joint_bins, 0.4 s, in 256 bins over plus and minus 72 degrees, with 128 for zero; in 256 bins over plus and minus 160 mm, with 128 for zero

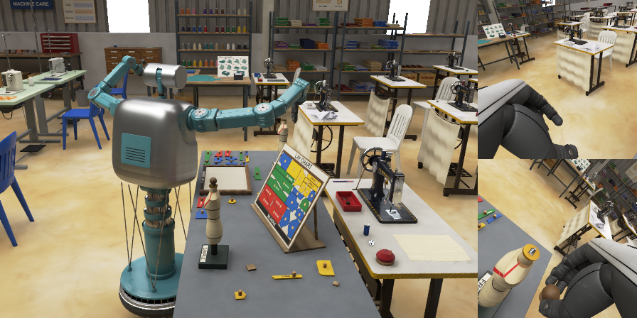R joints 126 77 -92 65 106 -83 -34, 498 -563 307, 0 0 -100, 92 39 0, 17, tips 15 28 124, 23 61 125, 7 60 125. L joints 100 75 -48 101 97 -83 52, 497 347 410, 11 -56 -82, -98 -20 0, 19, tips 15 -23 124, 16 -71 125, 7 -43 74. Torso joints 256. Base. Camera -1616 -1302 854, 84 43 -33, 46 -89 1

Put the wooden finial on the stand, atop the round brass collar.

131 117 129 125 130 125 132 6 128 128 128 128 128 128 128 128 128 128 128 128 128 128 128 128 51 128 128 128 128 128 128 128 128 128 129 128 128 128
